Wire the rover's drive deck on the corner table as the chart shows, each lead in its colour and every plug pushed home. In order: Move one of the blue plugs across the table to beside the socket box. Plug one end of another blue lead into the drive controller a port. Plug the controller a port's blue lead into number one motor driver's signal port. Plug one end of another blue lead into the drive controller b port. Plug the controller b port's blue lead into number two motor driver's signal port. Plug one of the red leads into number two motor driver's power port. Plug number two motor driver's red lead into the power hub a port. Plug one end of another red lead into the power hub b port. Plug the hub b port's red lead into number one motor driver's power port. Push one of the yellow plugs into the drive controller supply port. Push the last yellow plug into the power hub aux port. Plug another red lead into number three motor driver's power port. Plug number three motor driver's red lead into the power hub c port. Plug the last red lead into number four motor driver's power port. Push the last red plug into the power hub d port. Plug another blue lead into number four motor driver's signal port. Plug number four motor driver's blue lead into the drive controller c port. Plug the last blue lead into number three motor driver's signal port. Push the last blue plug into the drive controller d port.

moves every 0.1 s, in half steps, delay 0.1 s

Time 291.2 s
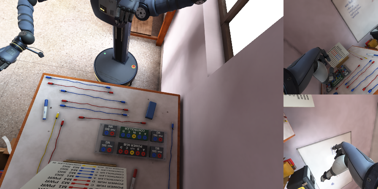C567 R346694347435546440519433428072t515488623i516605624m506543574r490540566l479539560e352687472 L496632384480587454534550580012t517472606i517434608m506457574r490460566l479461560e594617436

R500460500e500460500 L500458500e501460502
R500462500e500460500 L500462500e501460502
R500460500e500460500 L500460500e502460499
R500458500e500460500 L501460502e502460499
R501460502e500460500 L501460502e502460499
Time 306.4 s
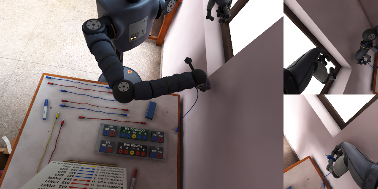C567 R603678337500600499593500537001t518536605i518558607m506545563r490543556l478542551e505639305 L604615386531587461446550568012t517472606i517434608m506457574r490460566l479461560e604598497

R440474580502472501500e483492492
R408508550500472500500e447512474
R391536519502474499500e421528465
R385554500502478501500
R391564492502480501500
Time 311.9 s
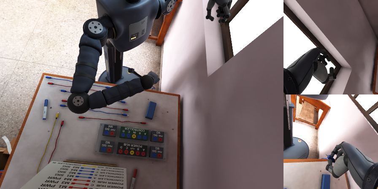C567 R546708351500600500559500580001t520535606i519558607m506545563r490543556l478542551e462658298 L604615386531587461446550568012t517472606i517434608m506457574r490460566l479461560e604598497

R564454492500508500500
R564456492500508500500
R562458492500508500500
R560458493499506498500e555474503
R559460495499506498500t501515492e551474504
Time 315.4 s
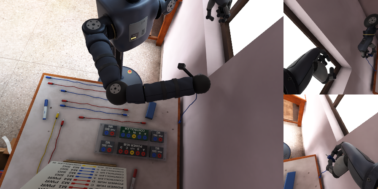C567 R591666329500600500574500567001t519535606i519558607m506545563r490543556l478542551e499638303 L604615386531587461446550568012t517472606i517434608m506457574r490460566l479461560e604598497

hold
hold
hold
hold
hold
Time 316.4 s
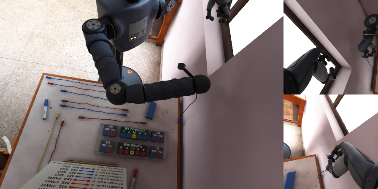C567 R591666329500600500574500567001t519535606i519558607m506545563r490543556l478542551e499638303 L604615386531587461446550568012t517472606i517434608m506457574r490460566l479461560e604598497

R493500525
R491502534
R492502536500502500500
R490502536
R490502536e496492499
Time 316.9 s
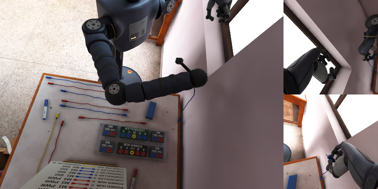C567 R589667337500600500575500566001t519535606i519558607m506545563r490543556l478542551e498638302 L604615386531587461446550568012t517472606i517434608m506457574r490460566l479461560e604598497

R485504536e493494498
R481506535500498500500e493496498
R478508533t500515492
R480510531500498500500
R476512526500498500500
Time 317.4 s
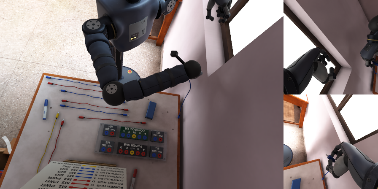C567 R584669346500600500574500567001t518535606i519558607m506545563r490543556l478542551e495637302 L604615386531587461446550568012t517472606i517434608m506457574r490460566l479461560e604599497

R472516519500496500500
R468520511500496500500
R464524506500496500500
R459526503500496500500
R457528504501494502500
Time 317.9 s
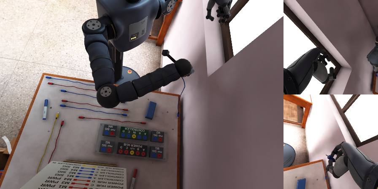C567 R576674349500600500572500569001t518535606i519558607m506545563r490543556l478542551e490640300 L604615386531587461446550568012t517472606i517434608m506457574r490460566l479461560e604598497

R454530505501494502500
R450534506500494500500e454512491
R447538505500494500500
R445542504500492500500
R442548502502490499500
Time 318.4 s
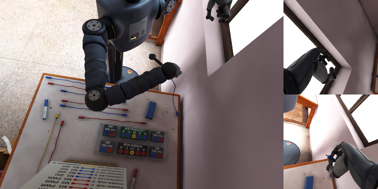C567 R563683350500600500568500573001t517536606i519558607m506545563r490543556l478542551e479644297 L604615386531587461446550568012t517472606i517434608m506457574r490460566l479461560e604599497

R440552501500488500500
R438554501501488502500
R438554501501488502500
R436554502500488500500
R436556502500488500500
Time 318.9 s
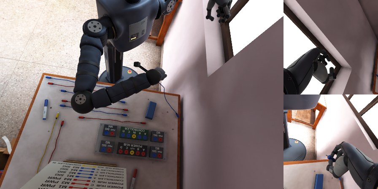C567 R547697351500600500560500580001t517536606i519558607m506545563r490543556l478542551e464653297 L604615386531587461446550568012t517472606i517434608m506457574r490460566l479461560e604599497

R442560500500488500500e445520510
R446564501501488502500
R451566502501488502500
R451568502500488500500
R451568502500488500500
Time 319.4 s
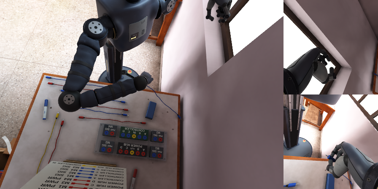C567 R531716351500600500550500587001t517536606i519558607m506545563r490543556l478542551e448661301 L604615386531587461446550568012t517472606i517434608m506457574r490460566l479461560e604598497

R451568502500488500500
R450568500500488500500
R451568502500488500500
R453570503498488501500
R455570503498490501500e476510511
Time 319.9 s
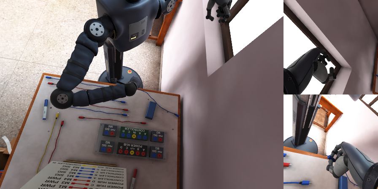C567 R519732351500600500541500591001t517536605i519558607m506545563r490543556l478542551e440665304 L603615386531587461446550568012t517472606i517434608m506457574r490460566l479461560e604598497

R457568502500490500500
R459566502500490500500
R463562502500492500500
R468556503500492500500
R471552502500492500500
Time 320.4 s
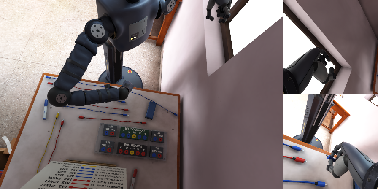C567 R507752352500600500532500595001t517536605i519558607m506545563r490543556l478542551e434670308 L603615386531587461446550568012t517472606i517434608m506457574r490460566l479461560e604598497

R478548502500494500500
R486542502500496500500
R492532502
R496522501500498500500
R498512499
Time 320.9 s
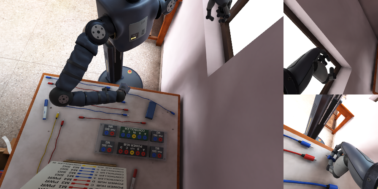C567 R504761353500600500529500596001t517536605i519558607m506545563r490543556l478542551e434674309 L603615386531587461446550568012t517472606i517434608m506457574r490460566l479461560e604598497

R500506500
hold
R500500500
hold
hold
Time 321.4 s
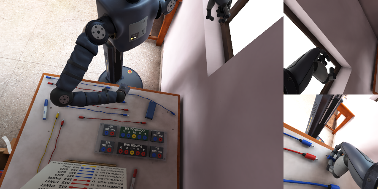C567 R503762352500600500528500596001t517536605i519558607m506545563r490543556l478542551e435674309 L603615386531587461446550568012t517472606i517434608m506457574r490460566l479461560e604598497

hold
hold
hold
hold
hold
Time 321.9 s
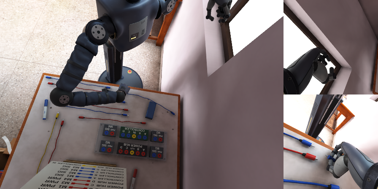C567 R503762352500600500528500596001t517536606i519558607m506545563r490543556l478542551e435674309 L603615386531587461446550568012t517472606i517434608m506457574r490460566l479461560e604598497

Rt501510496i502489493
Rt500502499i500497499
Rt500499500i500501500
Rt500498500i500502500
Rt500497499i500503499
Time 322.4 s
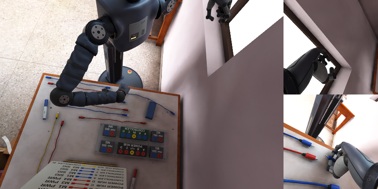C567 R503762352500600500528500596003t517534606i518559607m506545563r490543556l478542551e435674309 L603615386531587461446550568012t517472606i517434608m506457574r490460566l479461560e604598497

Rt500495500i500505500m500500501r500499501l500500501
Rt500494500i499506500m500499505r500498504l500499504
Rt500497501i499504501m500500506r500499503l500499503
Rm500500506r500498506l501498505
Rm500500506r500499504l500500503
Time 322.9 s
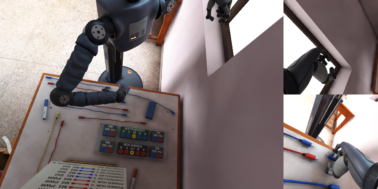C567 R503762352500600500528500596012t517528606i517566607m506545569r490541560l478540554e435674309 L603615386531587461446550568012t517472606i517434608m506457574r490460566l479461560e604598497

Rm500499505r500500504l500500503
R500498500m500499504r500500502l500500502
R500492500r500500502
R500482500r500500502
R500472500r500500502l501500501
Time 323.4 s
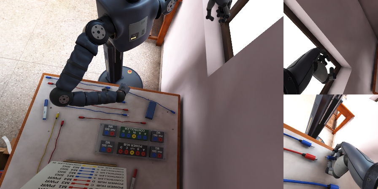C567 R503761352500600500528500596012t517528607i517566608m506543574r490541564l478540558e435674309 L603615386531587461446550568012t517472606i517434608m506457574r490460566l479461560e604598497

R500456500
R499444498499500496500r500499501
R500436494495496483500l500499501
R502434485492494471500
R502438477489492462500
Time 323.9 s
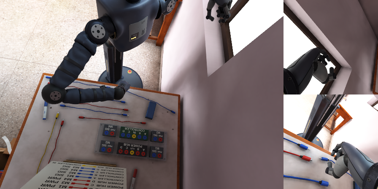C567 R504746351512599497526500597012t517528607i517566608m506543574r490540566l478539559e426665311 L604615386531587461446550568012t517472606i517434608m506457574r490460566l479461560e604598497

R503448468490492457500
R505468459492492457500
R505492453492490457500
R506516450491490455500
R507536452492492457500
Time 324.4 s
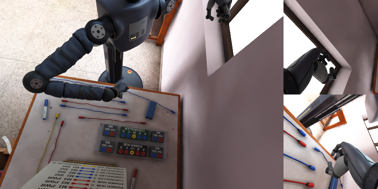C567 R507739340550586491518499598012t517528607i517566608m506543574r490540566l478539560e413657319 L603615386531587461446550568012t517472606i517434608m506457574r490460566l479461560e604598497

R504550463493494462500
R502550477493494469500
R500540487495494476500
R500526494496496485500
R501512498498498492500
